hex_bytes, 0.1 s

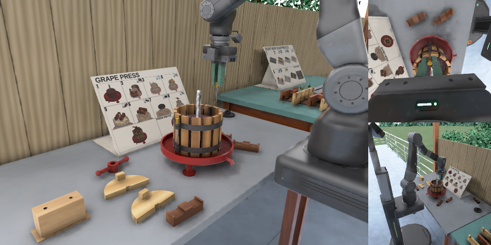R 118 177 910, 0 100 0, 70 0 -71, 12. Base. Camera 440, 1 34 94, 100 -2 0

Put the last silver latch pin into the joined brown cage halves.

8047FD87F800800800FEF800800800
